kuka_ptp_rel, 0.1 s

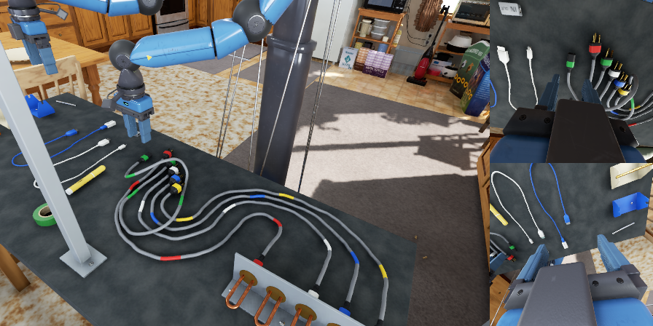R joints 25 27 78 0 -105 -25, 545 -436 234, 0 0 -100, 0 -100 0, 94. L joints -41 27 52 0 -79 -129, 460 -119 98, 0 -1 -100, -16 99 -1, 44. Torso joints 832. Camera 831 542 553, -64 -47 -60, -63 77 7

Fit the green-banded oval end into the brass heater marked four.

R: PTP_REL {A1 0.01, A2 0.03, A3 0.24, A4 0.00, A5 -0.29, A6 -0.01}
L: PTP_REL {A1 0.01, A2 -0.07, A3 0.42, A4 0.01, A5 -0.37, A6 -0.01}
SET_torso({t1 -9.8})
